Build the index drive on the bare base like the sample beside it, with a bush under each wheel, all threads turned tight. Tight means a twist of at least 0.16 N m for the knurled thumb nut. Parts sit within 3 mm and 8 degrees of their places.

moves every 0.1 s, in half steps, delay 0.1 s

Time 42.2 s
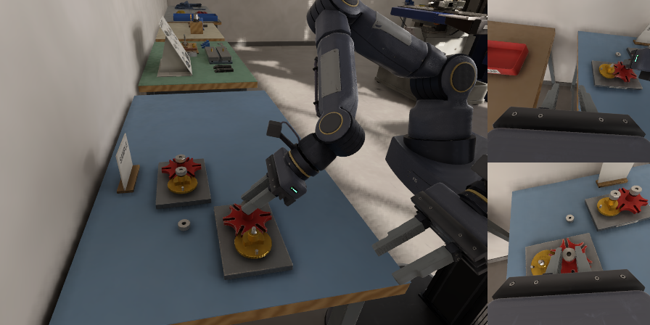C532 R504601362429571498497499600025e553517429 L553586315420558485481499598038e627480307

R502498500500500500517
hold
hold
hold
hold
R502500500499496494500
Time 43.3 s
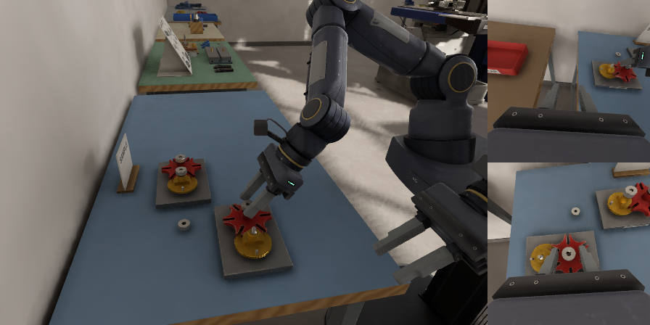C532 R505602362444582488478499598042e553516436 L553586315420558485481499598038e627480307

R504500499508444479500e490530539
R504498499510444482500
R504500501514440482500
R504500499515436485500
R506502501516430489500
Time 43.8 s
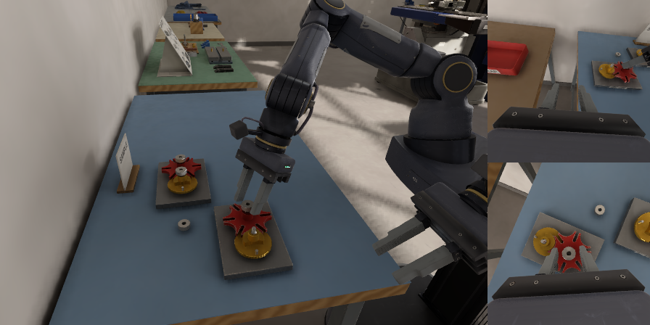C532 R505601362472593475432500574042e551523445 L553586315420558485481499598038e627480307

R506500501518422489500
R504500501520416492500
R504500501521410496500
R506502501520404500500
R504500501520398504500
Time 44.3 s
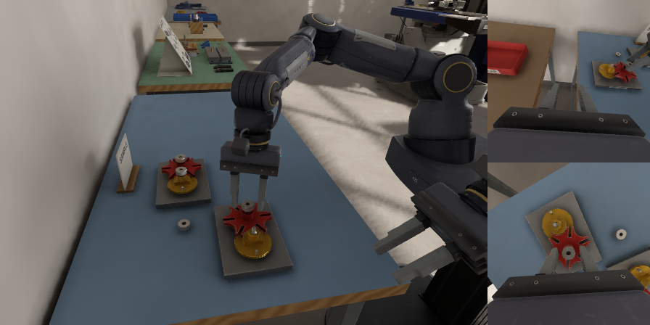C532 R506602362498598481400500510042e547532439 L553586315420558485481499598038e627480307

R502500502517398507500
R501500504515396509500
R501500504513394509500
R502500502508394510500
R502500500503394507500
